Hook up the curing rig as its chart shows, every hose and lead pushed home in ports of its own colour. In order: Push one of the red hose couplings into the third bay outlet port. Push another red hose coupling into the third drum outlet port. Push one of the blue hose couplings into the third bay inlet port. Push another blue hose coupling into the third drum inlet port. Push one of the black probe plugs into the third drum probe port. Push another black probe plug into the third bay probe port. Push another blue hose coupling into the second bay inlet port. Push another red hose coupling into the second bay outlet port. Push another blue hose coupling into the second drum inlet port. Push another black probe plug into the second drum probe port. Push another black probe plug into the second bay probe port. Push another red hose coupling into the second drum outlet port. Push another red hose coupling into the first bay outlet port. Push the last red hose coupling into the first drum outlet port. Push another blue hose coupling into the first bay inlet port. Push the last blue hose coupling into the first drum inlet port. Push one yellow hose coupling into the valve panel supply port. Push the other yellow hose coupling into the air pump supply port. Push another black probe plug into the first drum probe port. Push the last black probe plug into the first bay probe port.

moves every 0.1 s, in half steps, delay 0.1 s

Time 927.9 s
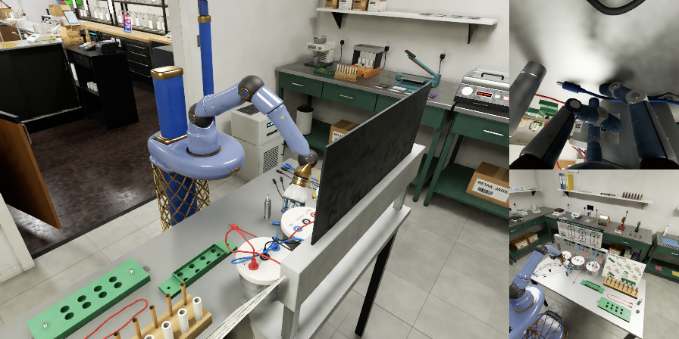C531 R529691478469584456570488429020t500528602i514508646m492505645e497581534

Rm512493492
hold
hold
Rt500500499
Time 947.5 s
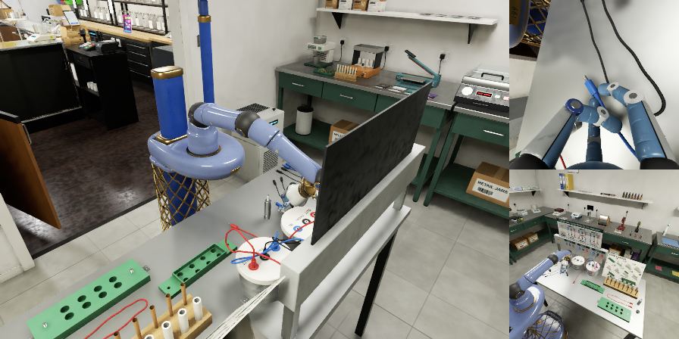C531 R528691507453576546554565447024t500529602i514508647m486508647e494608517

hold
hold
hold
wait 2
R498502496
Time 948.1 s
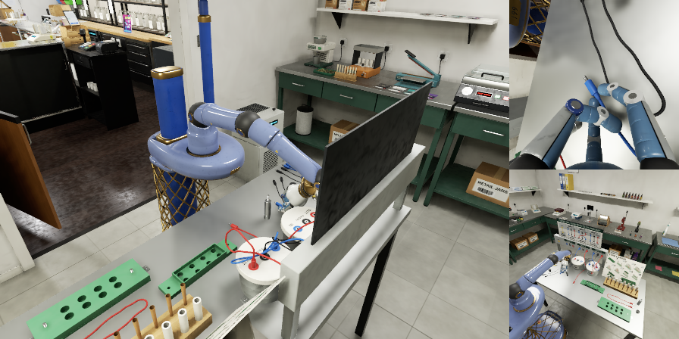C531 R528691507453576546554565447024t500529602i513507647m486508647e494608517

R499504494
R499506494
R499506498
Ri500502500m500501501
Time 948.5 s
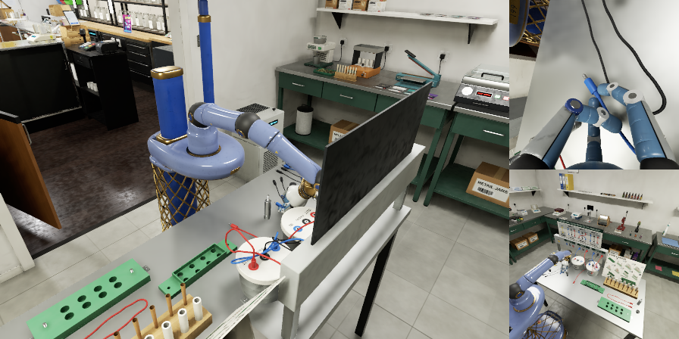C531 R528691506453576546554565447023t500529602i513507647m487507646e495609517

Ri500504500m499503502
Ri500506500m499504502
Ri501507501m498506503
Ri501508502m497507503
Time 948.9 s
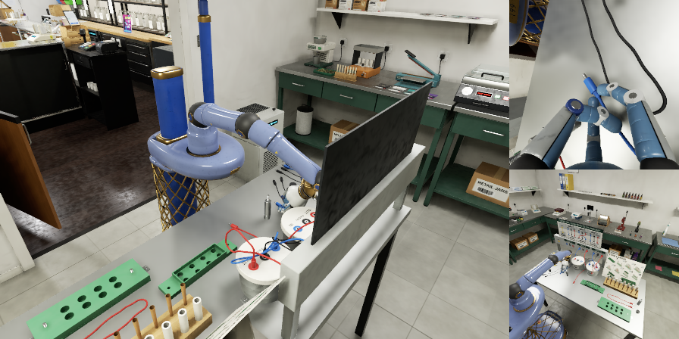C531 R528691506453576546554565447022t500529603i513508646m488506646e495609516

Ri502507503m495509503
Rt500499498i491494498m508496497
Ri486491491m515491491
hold
Ri489496493m513496493
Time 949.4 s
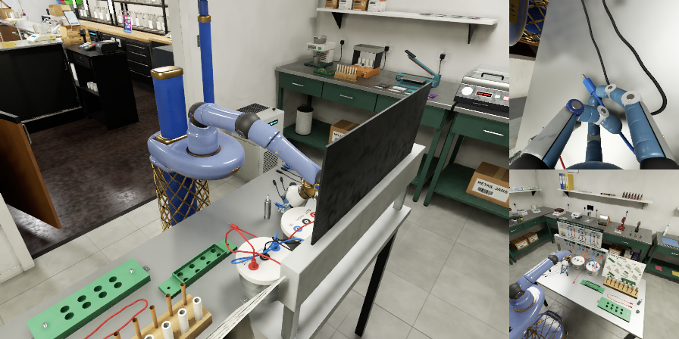C531 R528692506453576546554565447015t500528601i509503644m491502645e495610516

Ri489500495m511501495
Rt500500501i488501495
hold
hold
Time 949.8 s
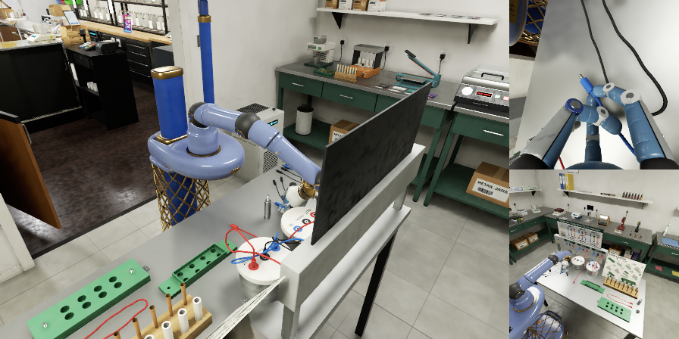C531 R528692506453576546554565447015t500528601i509502644m491502644e495610516

hold
hold
hold
R500480500
R502458499e490478498
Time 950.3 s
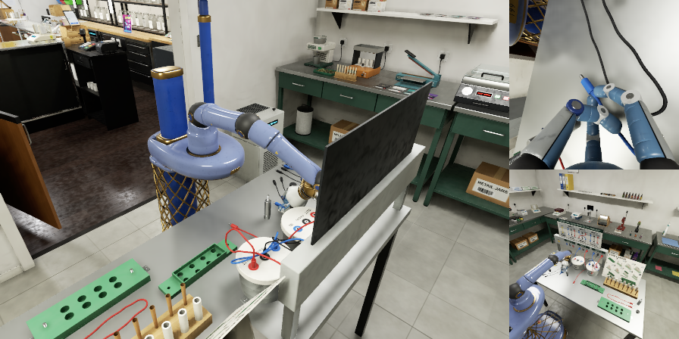C531 R528692506453576546554565447015t500528601i509503644m491502644e494609517

R504432495495500496500
R509412491490500489500
R512398489483498484500
R515396485479498481500
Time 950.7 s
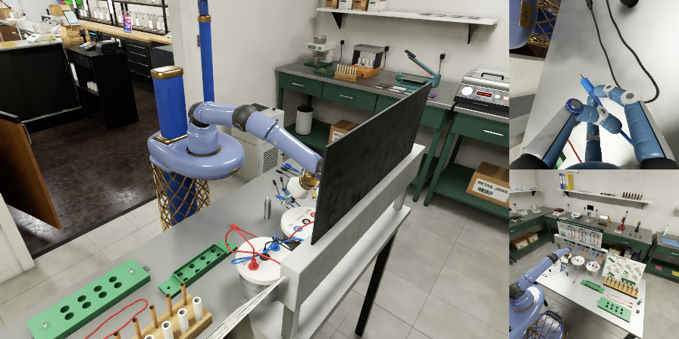C531 R529677504457580542558560444015t500528601i509503644m491502644e490594518

R518400482477498478500
R520404478474498475500
R520406474472498472500
R519408472471498470500e451426532
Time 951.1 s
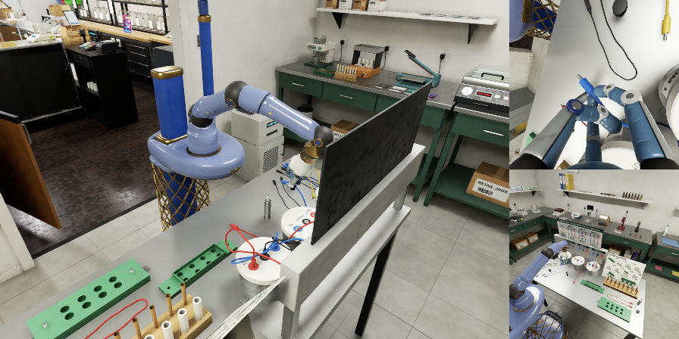C531 R534657499471592525567538436015t500528602i509503644m491502644e482576524

R519412468468498469500e449432533
R518414461468498469500
R516418458467498467500
R514424452467498467500
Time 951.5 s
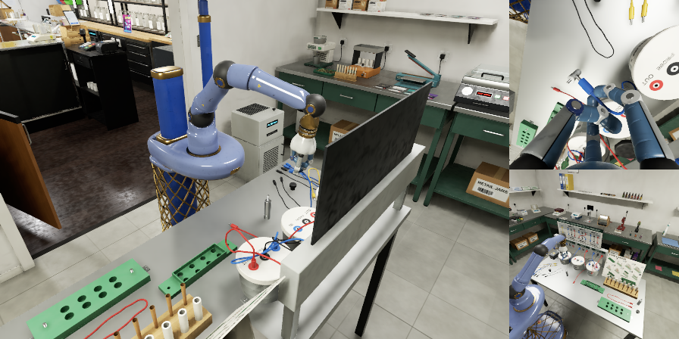C531 R538641493490599506573512432015t500528601i509503644m491502644e475566530

R511432443465498466500
R505440432465498466500
R498456422466498468500
R492472414467498467500
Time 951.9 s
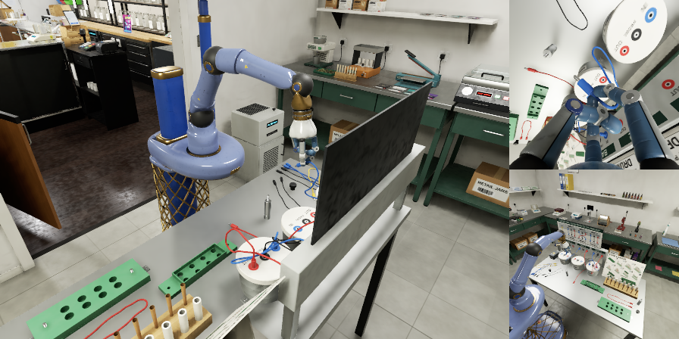C531 R541626478516597479572474436015t500528602i509503644m491502644e463555538

R485498409467498467500
R477518408468498469500
R474540414469498471500
R472556420470498473500
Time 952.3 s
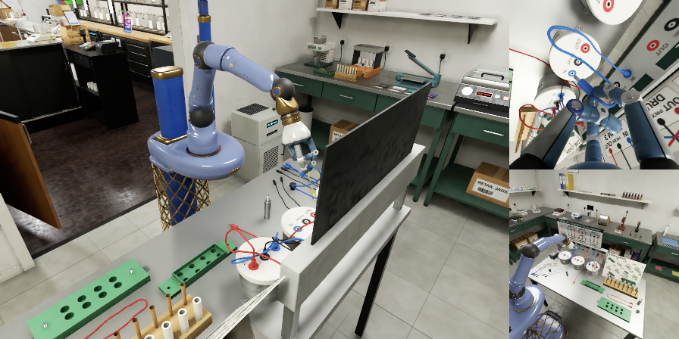C531 R538626459536584459564446446015t500528601i509503644m491502644e456554537

R471572431474498475500
R475582443478498480500
R483584462485500485500
R490576476490500489500
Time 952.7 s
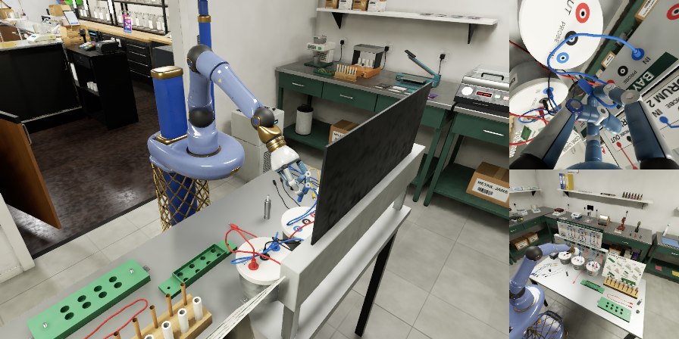C531 R533640446548570447555429457015t500528601i509503644m491502644e455558531

R494556489
R496536497
R498518501
R500510500
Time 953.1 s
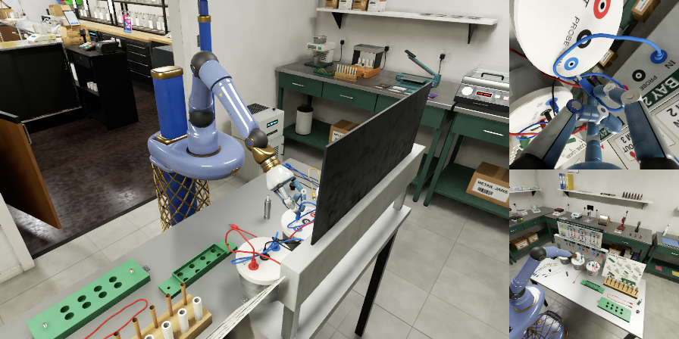C531 R532650444551566445553426459015t500528602i509503644m491502644e458560529

hold
hold
hold
hold
hold
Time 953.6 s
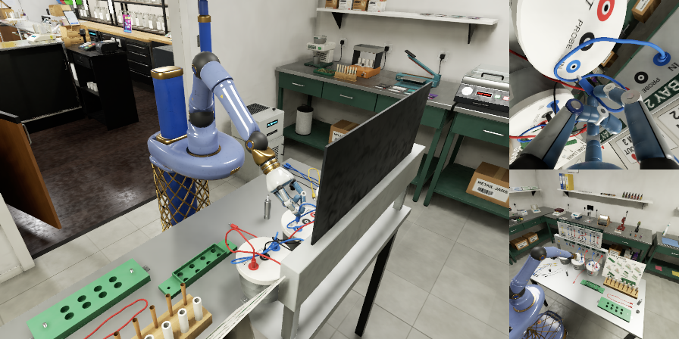C531 R532651444551566445553426459015t500528601i509503644m491502644e458560529

R499512507498500492500
R499524512496500484500
R499524507
R500514500
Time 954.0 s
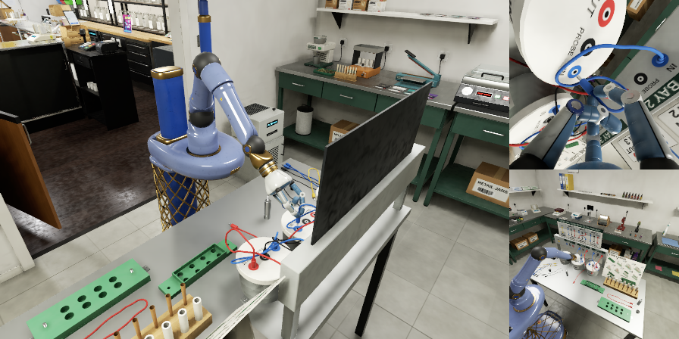C531 R532654445555562444548421460015t500528602i509503644m491502644e459561528

R500508496499500498500
R500508496
R500508496
R501508497
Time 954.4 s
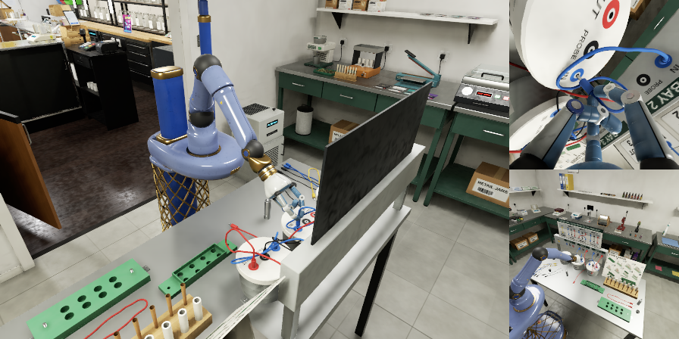C531 R532656444556561444547421461015t500528601i509503644m491502644e460562527

R500506500
R501506502
hold
R500504500
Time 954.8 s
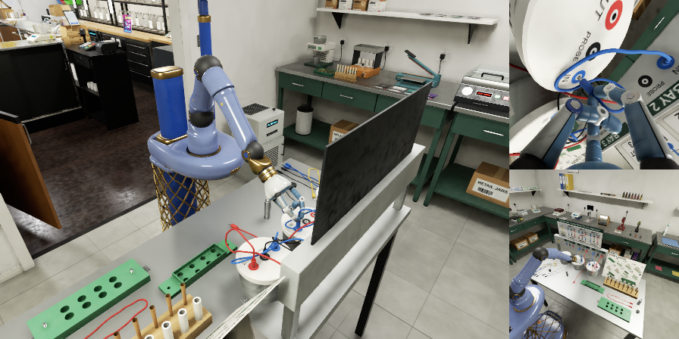C531 R532657444556561443547421461015t500528601i509503644m491503644e460563527

hold
hold
R500502500503500501500
R500504500511502508500
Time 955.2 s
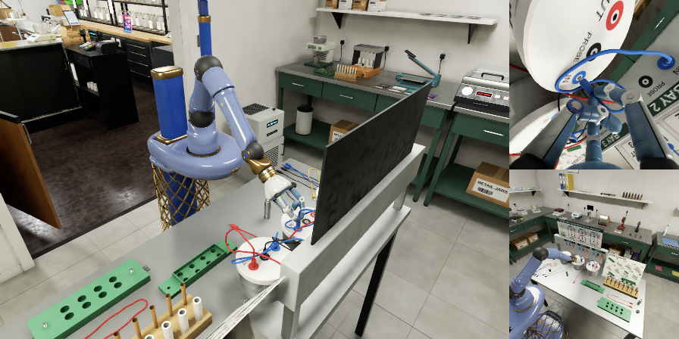C531 R532657444556561444547421460015t500528601i509504644m491503644e460563526

R502504499519504515500
R502506499523504519500
R500506500526504520500
R499508498526504520500e484526470
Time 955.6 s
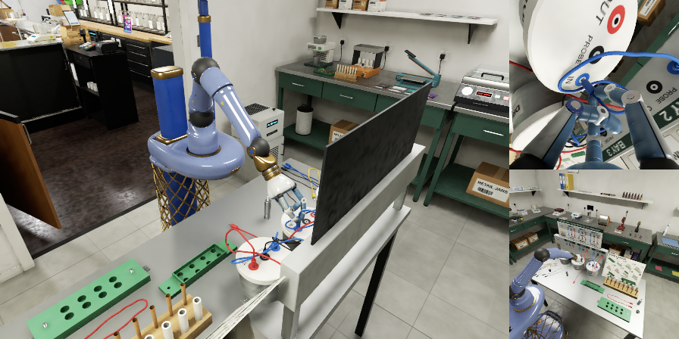C531 R532658444547573451553432450016t500528601i509504644m491504645e458564525

R500510500525504518500
R498516501515502512500
R497520504507500505500
R497522504
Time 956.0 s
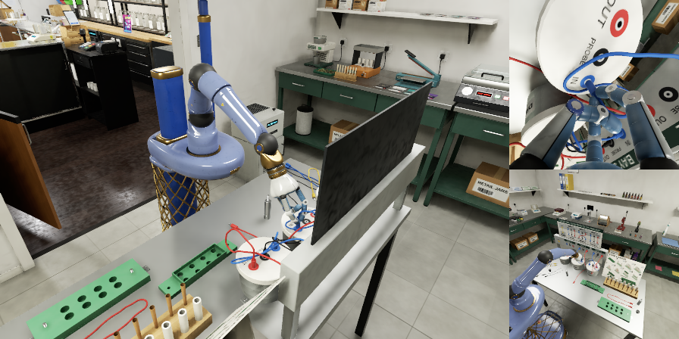C531 R532659445539583460558445441018t500528602i509507644m491507645e456568520

R496524505t500500498
R497520506m511494494
R498514505t500500499i488493493m511492494
R503506501i489491493
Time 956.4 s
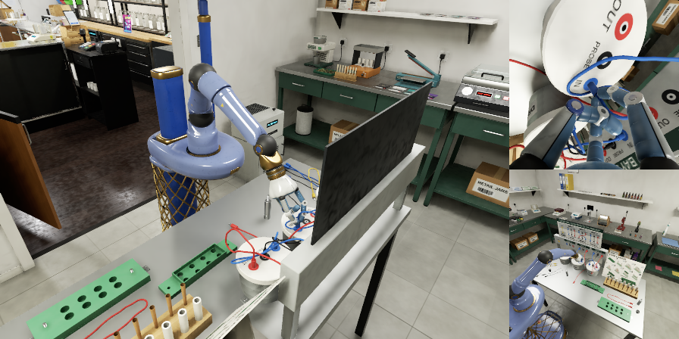C531 R531660446539583460558444441020t500528600i509510645m491510645e456568520

R503498496t500500501
R504492495
R503488496
R502490499
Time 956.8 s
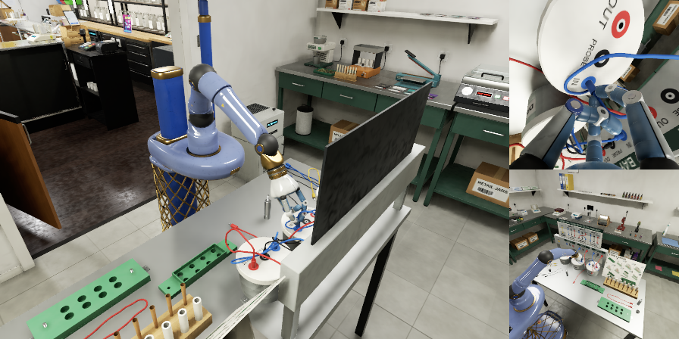C531 R532659445538584461559446440016t500528601i509504644m491504645e456568520

hold
Rt500500499
Ri489498494
Ri505503499m495503499
Ri507504499m493504499
Ri507504499m493504499
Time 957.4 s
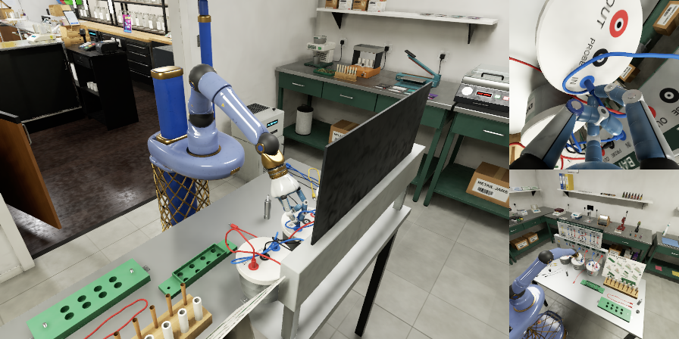C531 R532658445538584461559446440020t500528600i512505643m488505644e456568520

Rt500500501i508505501m492505501
Rt500500502i502503503m497503502
Ri499501503m501501502
Rt500500502m503500502
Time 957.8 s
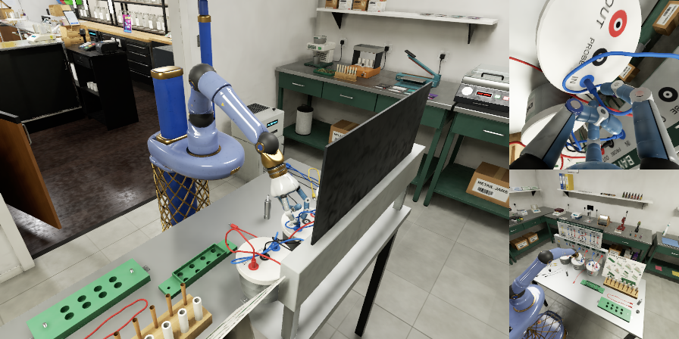C531 R532658445538584461559446440029t500528601i517509645m482509645e456568520

Ri498499501
hold
hold
R493484513i499500500
R487466527501502502500
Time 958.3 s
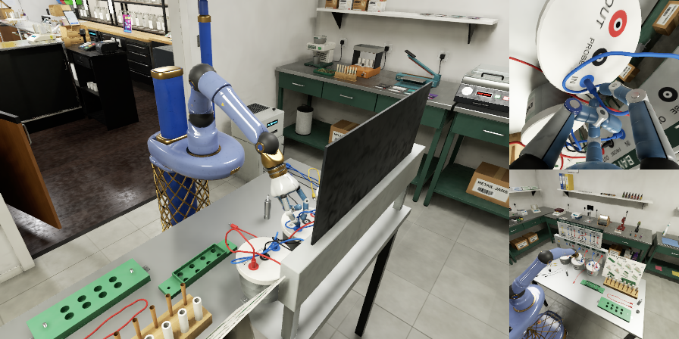C531 R532658445538584461559445440026t500528603i516509646m485509646e456568520

R478450554508506503500
R477446577518512504500
R480452591528518506500
R483464599536524508500
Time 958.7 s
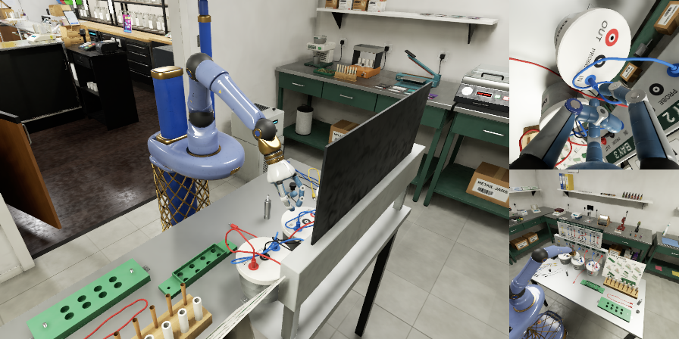C531 R528648457535587465556451433026t500528603i515509646m485509646e453557532

R486480599541526510500
R488492599544528511500
R490502595544530511500
R491510592547530512500
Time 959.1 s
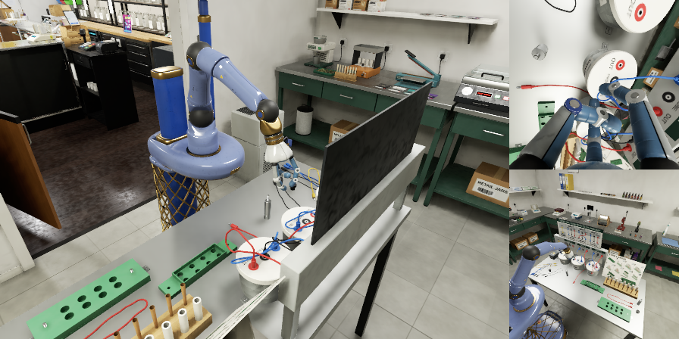C531 R525644478524596485543476413026t500528603i515509646m485509646e454553538

R492516590548532511500
R494524589548532511500e504512482
R495532586547532512500
R493536582548532511500
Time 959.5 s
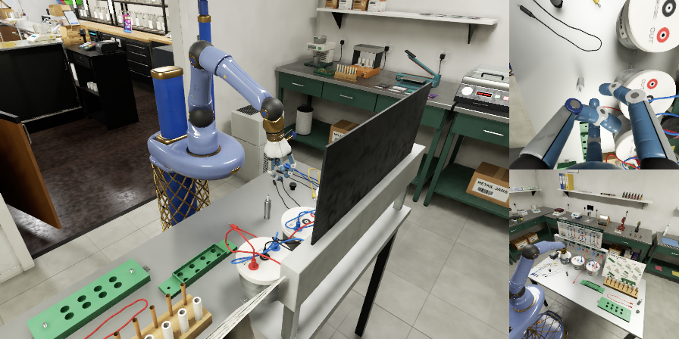C531 R523647495517598508525504403026t500528603i515509646m485509646e455553538

R495542581548532511500
R493550582547530512500
R494556580544530511500
R493562578543530509500
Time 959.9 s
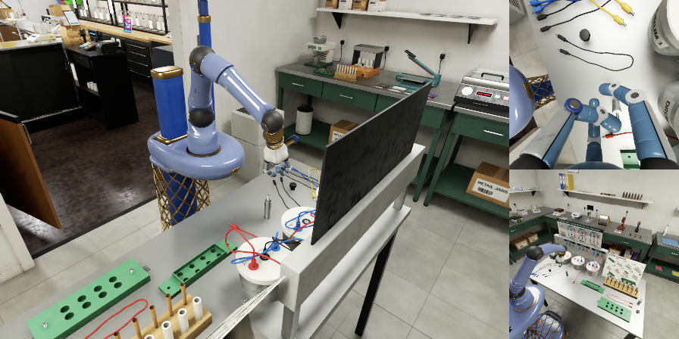C531 R522657515514591539498539408026t500528603i515509646m485509646e456558531

R495570577538526508500
R495576573533522508500
R497574564525518505500
R498566548517512502500e504542460
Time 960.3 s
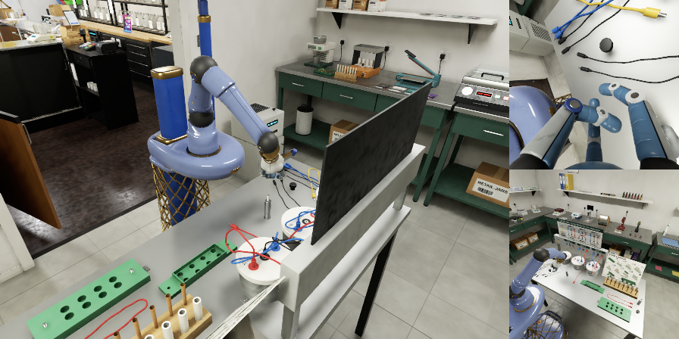C531 R521670529518581556482559421026t500528603i515509646m485509646e457564524

R499548532507506501500e503532471
R499530516
R501516506
R501508502500500500500
